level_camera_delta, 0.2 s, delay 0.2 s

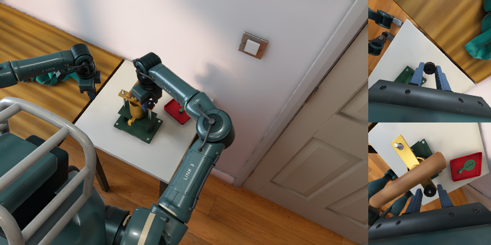R -41 937 603, 0 100 0, 71 0 71, 38. L -264 1016 693, 0 100 0, -6 0 100, 28. Base. Camera 1138, 7 87 49, 100 -9 0

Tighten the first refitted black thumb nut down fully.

R499500500500483500462 L500500500500500500473 B500500500
